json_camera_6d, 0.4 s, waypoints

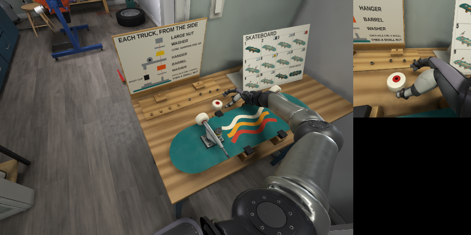R 249 -89 807, -71 38 59, 9 -78 61, 68, tips 12 -2 105, 20 80 105, 5 79 105, -8 34 56. Base. Head -25 52. Camera 635, 0 -62 -79
{"arm": {"position": [0.249, -0.089, 0.807], "rotation": [-0.700, -0.487, -0.523, 0.087, -0.785, 0.614], "gripper": 0.068, "thumb": [0.012, -0.002, 0.105], "index": [0.020, 0.080, 0.105], "middle": [0.005, 0.079, 0.105], "ring": [-0.008, 0.034, 0.056]}, "base": [0.000, 0.000, 0.000], "head": [-0.435, 0.906]}

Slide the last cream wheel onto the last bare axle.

{"arm": {"position": [0.216, -0.067, 0.834], "rotation": [-0.702, -0.486, -0.521, 0.088, -0.785, 0.613], "gripper": 0.068, "thumb": [0.012, -0.001, 0.105], "index": [0.020, 0.080, 0.105], "middle": [0.005, 0.080, 0.105], "ring": [-0.008, 0.034, 0.056]}, "base": [0.000, 0.000, 0.000], "head": [-0.435, 0.906]}
